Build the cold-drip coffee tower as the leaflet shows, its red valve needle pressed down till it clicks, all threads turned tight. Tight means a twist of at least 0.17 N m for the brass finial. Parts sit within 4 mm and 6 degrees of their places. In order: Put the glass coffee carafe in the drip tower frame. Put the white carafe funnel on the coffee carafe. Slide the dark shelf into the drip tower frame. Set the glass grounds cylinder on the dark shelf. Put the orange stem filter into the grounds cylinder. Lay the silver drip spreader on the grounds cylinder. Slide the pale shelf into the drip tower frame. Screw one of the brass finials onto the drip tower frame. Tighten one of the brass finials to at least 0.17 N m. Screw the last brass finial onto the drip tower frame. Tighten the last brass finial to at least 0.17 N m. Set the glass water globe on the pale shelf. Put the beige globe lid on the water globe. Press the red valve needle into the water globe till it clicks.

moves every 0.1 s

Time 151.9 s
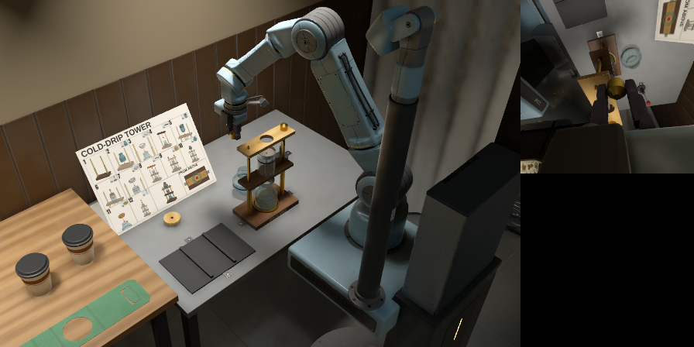C539 R484739584499600500429499570024e534637545

R530505493500465499500
R520513494500477499500
R509515497500489500500
R503510499
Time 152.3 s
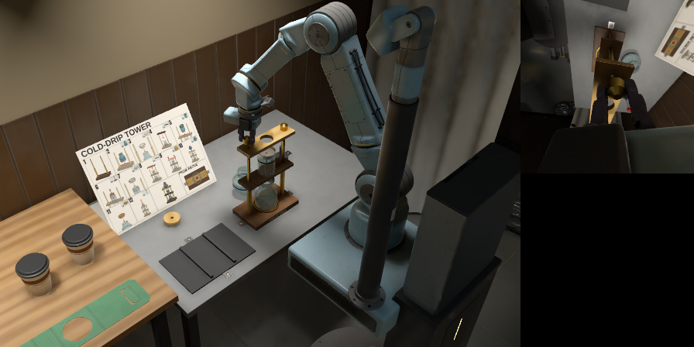C539 R492742582500600500409500542024e539635546

hold
R500500500
hold
hold
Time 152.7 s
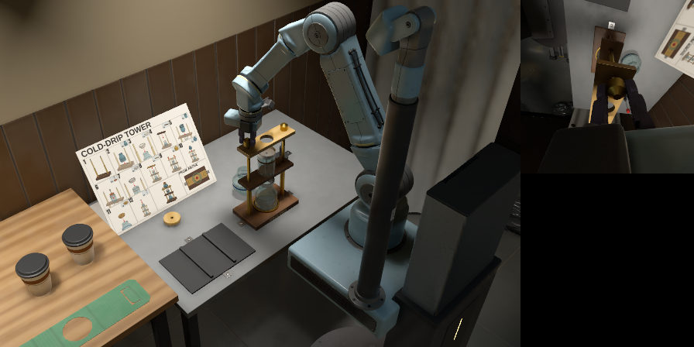C539 R493744581500600500408500540024e539636546

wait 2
R501501500
R501502500
R501503500500500501500
R500503500
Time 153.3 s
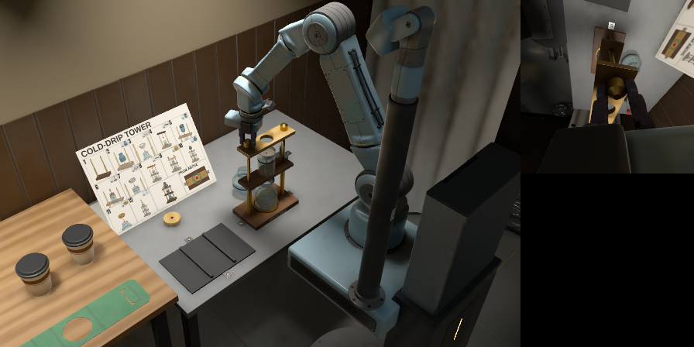C539 R493745581499600500408499540024e539636547

R500504500
R500505500
R500505500
R500504500
